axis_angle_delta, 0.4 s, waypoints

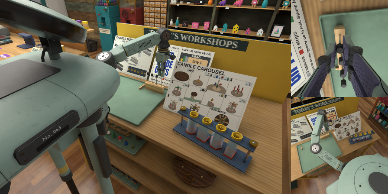R 804 -51 158, 0 0 -100, -99 16 0, 11. Base. Camera -120 -442 652, 72 40 -56, 48 -88 -2

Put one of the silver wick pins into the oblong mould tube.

position: -0.7 -0.3 8.1; rotation: 0.97 0.24 -0.07 0.1; gripper: 0.0
